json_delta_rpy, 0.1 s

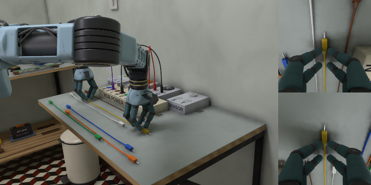R 461 -257 823, 0 7 -100, -100 0 0, 9, tips 18 -12 131, 19 14 131, -19 13 131, -19 -13 131. L 461 162 823, -1 -7 -100, 100 0 -1, 10, tips 19 14 131, 19 -13 131, -19 -13 131, -19 13 131. Base. Camera -4 -941 1199, 54 78 -30, 81 -58 -7

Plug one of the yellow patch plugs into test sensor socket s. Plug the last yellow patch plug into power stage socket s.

{"right": {"position": {"x": 0.1, "y": 0.2, "z": -1.1}, "grip": 0.07}, "left": {"position": {"x": 0.1, "y": 0.2, "z": -1.5}, "grip": 0.08}}
